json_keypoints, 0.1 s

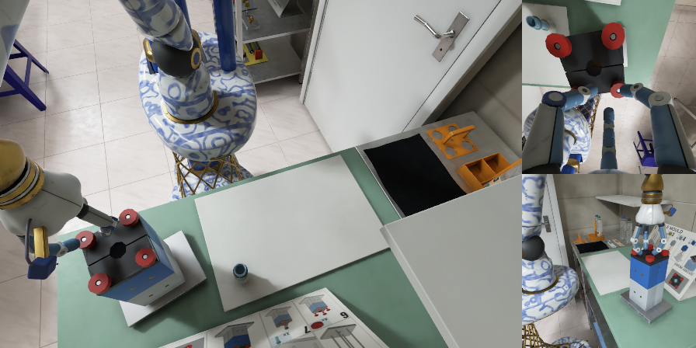R 448 -218 1102, 0 0 -100, -43 -90 0, 38, tips 0 -28 146, 23 13 146, -24 13 147. Base. Camera 671 -16 1535, -46 19 -87, 33 94 3
{"arm": {"points": [448.4, -218.2, 1221.9, 460.8, -191.3, 1102.0, 436.0, -244.2, 1101.8], "thumb": [0.0, -27.7, 146.4], "index": [23.3, 13.4, 146.5], "middle": [-23.6, 13.4, 146.5]}, "base": [0.0, 0.0, 0.000]}

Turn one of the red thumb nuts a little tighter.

{"arm": {"points": [450.9, -231.9, 1218.5, 453.8, -201.5, 1098.6, 448.6, -261.1, 1098.3], "thumb": [0.0, -28.2, 146.6], "index": [24.2, 13.7, 146.9], "middle": [-24.4, 13.8, 146.8]}, "base": [0.0, -0.1, 0.000]}
